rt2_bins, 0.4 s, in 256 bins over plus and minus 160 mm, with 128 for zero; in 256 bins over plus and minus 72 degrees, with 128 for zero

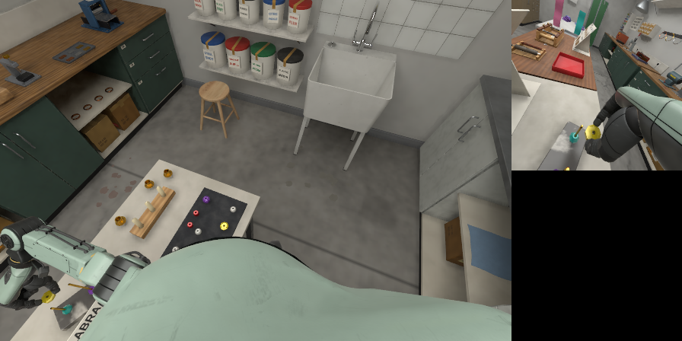R 380 575 149, -14 -5 -99, -38 92 1, 16, tips 20 30 149, 20 79 150, 8 52 81, -13 50 71. Base. Camera 98 -23 953, 53 -18 -83, -32 -95 0

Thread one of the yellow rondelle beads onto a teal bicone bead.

0 108 131 119 128 128 128 253 128 128 128 128 128 128 128 128 128 128 128 128 128 128 128
